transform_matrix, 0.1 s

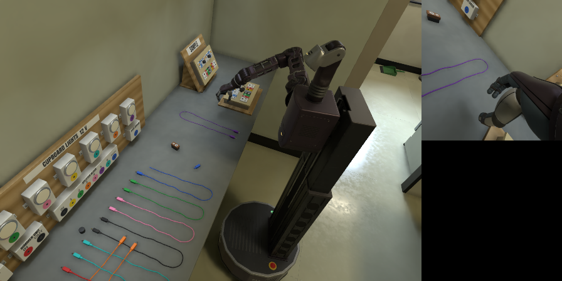R 393 -414 116, 0 0 -100, 100 2 0, 38, tips 12 14 104, 20 64 105, 5 65 105, -8 34 55, -18 33 50. Base. Camera 358 877 1026, 4 -72 -70, -98 -16 10
matrix: -0.017 1.000 0.001 0.393 1.000 0.017 -0.004 -0.414 -0.004 0.001 -1.000 0.116; gripper: 0.038; thumb: 0.012 0.014 0.104; index: 0.020 0.064 0.105; middle: 0.005 0.065 0.105; ring: -0.008 0.034 0.055; little: -0.018 0.033 0.050
base: 0.000 0.000 0.000

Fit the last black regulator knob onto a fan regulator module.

matrix: -0.017 1.000 0.000 0.394 1.000 0.017 -0.004 -0.414 -0.004 0.000 -1.000 0.115; ring: -0.008 0.034 0.056
base: 0.032 0.044 0.107
